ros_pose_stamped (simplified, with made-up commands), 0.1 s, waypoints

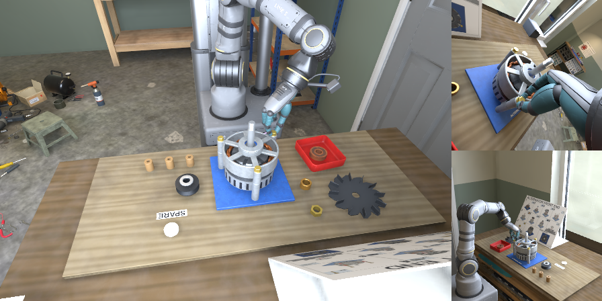R 418 60 128, -1 1 -100, 35 -94 -1, 2, tips 12 29 104, 13 50 105, 5 38 53. Base. Camera 913 -126 527, -74 10 -67, 14 99 -1
pose: {position: {x: 0.4176, y: 0.0603, z: 0.1284}, orientation: {x: -0.984, y: -0.180, z: 0.002, w: 0.006}}
gripper: {position: 0.0018}
thumb: {thumb_x: 0.0124, thumb_y: 0.0295, thumb_z: 0.1044}
index: {index_x: 0.0131, index_y: 0.0498, index_z: 0.1053}
middle: {middle_x: 0.0053, middle_y: 0.0379, middle_z: 0.0529}
base: {forward: 0.0000, left: 0.0000, turn_left: 0.000}

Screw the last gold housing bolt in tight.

pose: {position: {x: 0.4179, y: 0.0591, z: 0.1294}, orientation: {x: -1.000, y: 0.021, z: 0.002, w: -0.003}}
gripper: {position: 0.0000}
thumb: {thumb_x: 0.0152, thumb_y: 0.0425, thumb_z: 0.1002}
index: {index_x: 0.0151, index_y: 0.0368, index_z: 0.1004}
middle: {middle_x: 0.0053, middle_y: 0.0374, middle_z: 0.0534}
base: {forward: 0.0004, left: -0.0002, turn_left: 0.000}
